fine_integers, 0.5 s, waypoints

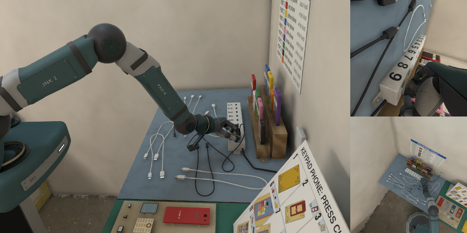R 662 398 46, 86 -8 -50, 10 100 1, 9, tips 13 30 107, 18 62 109, 7 45 63. Base. Camera 619 -487 606, -19 87 -46, 98 15 -11
66169,39822,4645,1065,20921,-504,884,1317,2959,10717,1806,6197,10869,677,4488,6262,0,0,0

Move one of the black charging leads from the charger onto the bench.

66173,39817,5512,1066,20911,-497,739,1722,3075,10602,1787,6310,10773,578,4320,7315,-2,0,1
